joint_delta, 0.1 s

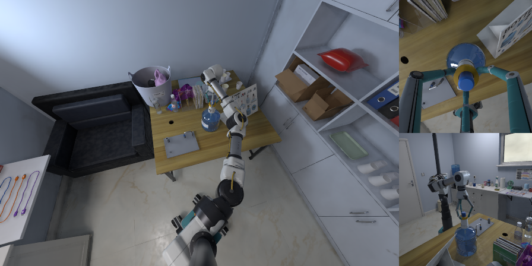R joints 92 61 -69 54 77 -106 162, 571 -683 313, 1 0 -100, -99 -16 -1, 54, tips 0 -32 199, 30 17 199, -28 18 199. Torso joints 362. Base. Head -43 57. Camera 55 -60 1124, 39 -36 -85, -68 -73 0

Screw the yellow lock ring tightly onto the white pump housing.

R499499503498499498530501t500499500i501501500m499501500 B500500500
